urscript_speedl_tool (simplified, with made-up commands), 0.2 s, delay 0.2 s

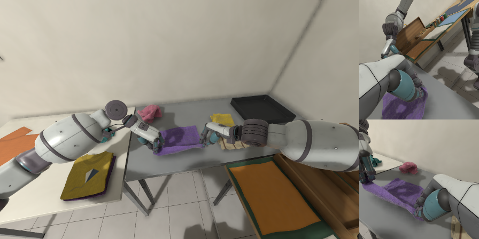R 124 508 386, -40 92 -1, -36 -14 92, 0, tips 21 48 154, 30 65 156, 6 60 153. L -120 508 343, 16 99 -3, -96 17 20, 0, tips 19 -49 154, 29 -62 155, 4 -61 154. Base. Head -10 42. Camera 1415, 0 67 74, 100 0 0

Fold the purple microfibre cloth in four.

right: speedl(in_tool([0.000, 0.000, 0.000, 0.00, 0.00, 0.00]), a=5)
right: rq_move(255)
right: set_thumb([0.000, 0.000, 0.000])
right: set_index([0.000, 0.000, 0.000])
right: set_middle([0.000, 0.000, 0.000])
left: speedl(in_tool([0.003, -0.002, 0.001, 0.00, 0.00, 0.00]), a=5)
left: rq_move(254)
left: set_thumb([0.000, 0.000, 0.000])
left: set_index([0.000, 0.000, 0.000])
left: set_middle([0.000, 0.000, 0.000])
set_base([0.000, 0.000, 0.00])
set_head([0.00, 0.00])
